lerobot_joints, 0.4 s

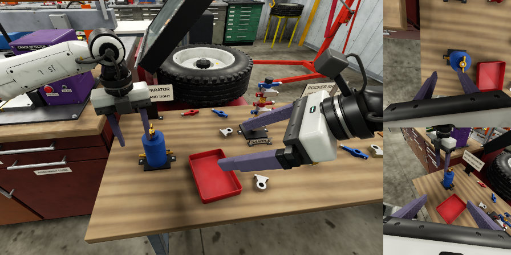R joints -50 137 56 121 -56 27 -15, 428 -8 254, 21 69 -69, 96 -29 0, 128. L joints 88 55 -79 102 -89 99 82, 460 283 160, 1 0 -100, 57 -82 0, 64. Torso joints 349. Base. Head 15 41. Camera 150 23 526, 72 20 -66, 26 -96 0
{"right_j1.pos": -50.1, "right_j2.pos": 136.8, "right_j3.pos": 55.7, "right_j4.pos": 121.3, "right_j5.pos": -56.3, "right_j6.pos": 27.1, "right_j7.pos": -15.1, "right_grip.pos": 100, "left_j1.pos": 88.2, "left_j2.pos": 55.5, "left_j3.pos": -79.5, "left_j4.pos": 102.4, "left_j5.pos": -89.3, "left_j6.pos": 98.8, "left_j7.pos": 81.8, "left_grip.pos": 50, "t1.pos": 349.0, "forward.pos": 0.0, "left.pos": 0.0, "turn_left.pos": 0.0, "pan.pos": 15.3, "tilt.pos": 41.4}

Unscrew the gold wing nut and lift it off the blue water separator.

{"right_j1.pos": -50.0, "right_j2.pos": 137.0, "right_j3.pos": 55.6, "right_j4.pos": 121.3, "right_j5.pos": -56.4, "right_j6.pos": 27.0, "right_j7.pos": -14.8, "right_grip.pos": 100, "left_j1.pos": 88.5, "left_j2.pos": 48.1, "left_j3.pos": -79.7, "left_j4.pos": 90.5, "left_j5.pos": -90.7, "left_j6.pos": 98.9, "left_j7.pos": 84.9, "left_grip.pos": 50, "t1.pos": 349.0, "forward.pos": -0.2, "left.pos": -0.1, "turn_left.pos": 0.0, "pan.pos": 15.2, "tilt.pos": 41.3}
